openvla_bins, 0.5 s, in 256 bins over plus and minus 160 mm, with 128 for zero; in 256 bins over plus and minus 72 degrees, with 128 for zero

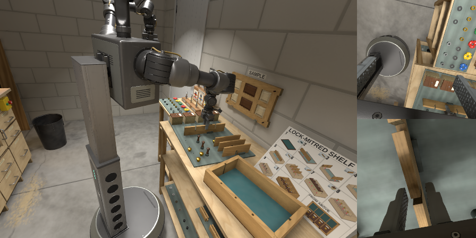R 199 56 1202, -8 88 47, 31 47 -83, 27. L -224 -528 1269, -9 88 47, 93 -9 34, 110. Base. Camera 1519, 8 -88 -47

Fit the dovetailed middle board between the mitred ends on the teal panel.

129 128 128 128 128 128 0 128 128 128 128 128 128 255 128 128 128
